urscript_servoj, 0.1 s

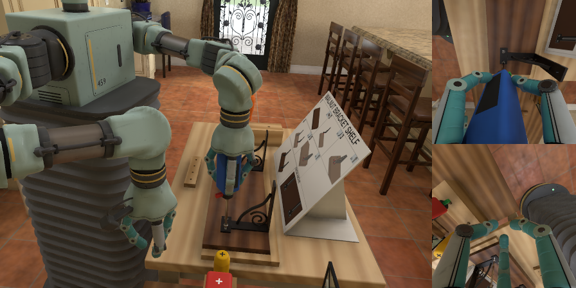R joints 87 68 -96 121 -127 101 70, 397 -344 127, 0 0 -100, -67 74 0, 24, tips 0 -20 146, 17 10 146, -18 10 146. L joints 85 -15 -81 59 -140 119 77, 500 -163 176, 0 1 -100, 72 70 1, 39, tips 0 23 145, 28 -15 145, -23 -15 145. Torso joints 387. Base. Camera 623 -744 589, -24 85 -47, 96 29 4
servoj([1.5225, 1.1904, -1.6685, 2.1183, -2.2095, 1.7541, 1.2267]) # right
rq_move(211) # right
set_thumb([0.000, -0.020, 0.146]) # right
set_index([0.017, 0.010, 0.146]) # right
set_middle([-0.018, 0.010, 0.146]) # right
servoj([1.4913, -0.2576, -1.4115, 1.0356, -2.4458, 2.0817, 1.3395]) # left
rq_move(186) # left
set_thumb([0.000, 0.023, 0.145]) # left
set_index([0.028, -0.015, 0.145]) # left
set_middle([-0.023, -0.015, 0.145]) # left
set_torso([0.387])
set_base([0.000, 0.000, 0.0000])

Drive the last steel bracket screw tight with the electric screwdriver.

servoj([1.5221, 1.1894, -1.6687, 2.1156, -2.2089, 1.7535, 1.2253]) # right
rq_move(212) # right
servoj([1.4788, -0.2578, -1.4154, 1.0325, -2.4495, 2.0705, 1.3425]) # left
rq_move(212) # left
set_thumb([0.002, 0.005, 0.136]) # left
set_index([-0.016, 0.003, 0.115]) # left
set_middle([0.014, -0.003, 0.123]) # left
set_base([0.000, 0.000, 0.0002])
